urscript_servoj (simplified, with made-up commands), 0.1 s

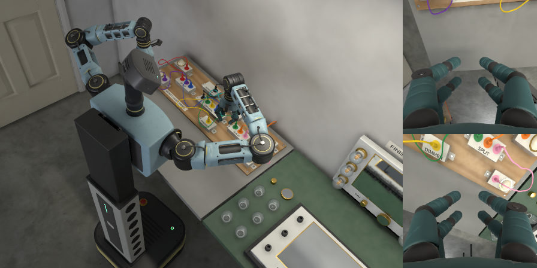R joints 102 52 -87 115 101 -97 134, 419 -172 244, 2 1 -100, 34 -94 0, 26, tips 19 -21 132, 19 21 131, -19 21 131, -19 -21 131. L joints 107 74 -78 127 112 -109 135, 343 264 300, 0 0 -100, -22 -98 0, 27, tips 19 22 131, 19 -22 131, -19 -22 131, -19 22 131. Torso joints 688. Base. Camera -527 -733 1500, 50 36 -79, 66 -75 7
right: servoj([1.7839, 0.9032, -1.5251, 2.0095, 1.7666, -1.6883, 2.3453])
right: rq_move(196)
right: set_thumb([0.019, -0.021, 0.132])
right: set_index([0.019, 0.021, 0.131])
right: set_middle([-0.019, 0.021, 0.131])
right: set_ring([-0.019, -0.021, 0.131])
left: servoj([1.8682, 1.2842, -1.3596, 2.2243, 1.9537, -1.9028, 2.3615])
left: rq_move(192)
left: set_thumb([0.019, 0.022, 0.131])
left: set_index([0.019, -0.022, 0.131])
left: set_middle([-0.019, -0.022, 0.131])
left: set_ring([-0.019, 0.022, 0.131])
set_torso([0.688])
set_base([0.000, 0.000, 0.0000])

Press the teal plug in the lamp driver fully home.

right: servoj([1.8261, 1.0962, -1.4647, 2.1861, 1.8634, -1.7669, 2.3278])
right: rq_move(194)
right: set_ring([-0.019, -0.022, 0.131])
left: servoj([1.8686, 1.2832, -1.3597, 2.2245, 1.9528, -1.9036, 2.3622])
left: set_middle([-0.019, -0.023, 0.131])
left: set_ring([-0.019, 0.023, 0.131])
set_base([0.000, 0.000, -0.0002])
